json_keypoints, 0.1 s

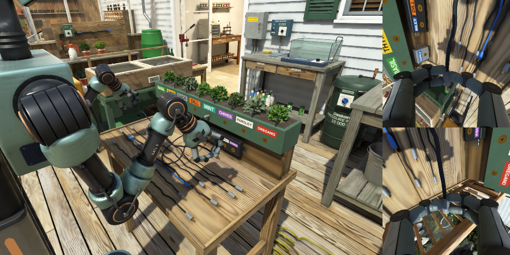R 468 -270 203, 53 -19 -82, 82 -12 56, 5, tips 0 -13 129, 12 8 131, -12 10 131. L 468 333 203, 53 21 -82, -83 -4 -55, 5, tips 0 13 130, 12 -9 131, -12 -10 132. Base. Camera 28 -704 629, 55 69 -47, 77 -63 -3
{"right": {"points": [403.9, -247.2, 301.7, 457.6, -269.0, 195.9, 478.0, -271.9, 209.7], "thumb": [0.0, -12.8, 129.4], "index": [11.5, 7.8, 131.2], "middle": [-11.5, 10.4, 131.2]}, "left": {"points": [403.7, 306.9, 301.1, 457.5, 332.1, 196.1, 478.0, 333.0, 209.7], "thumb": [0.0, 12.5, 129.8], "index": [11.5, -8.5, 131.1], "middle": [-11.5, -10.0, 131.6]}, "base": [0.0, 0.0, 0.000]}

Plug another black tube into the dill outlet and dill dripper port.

{"right": {"points": [403.6, -249.1, 301.3, 459.2, -271.2, 196.8, 475.6, -273.5, 208.0], "thumb": [0.0, 5.4, 116.3], "index": [11.5, -8.3, 120.8], "middle": [-11.5, -6.4, 121.0]}, "left": {"points": [403.3, 305.1, 301.8, 459.0, 330.3, 198.1, 475.7, 331.0, 209.1], "thumb": [0.0, -5.7, 116.7], "index": [11.5, 6.6, 121.8], "middle": [-11.5, 6.9, 121.4]}, "base": [1.4, 7.1, 0.000]}
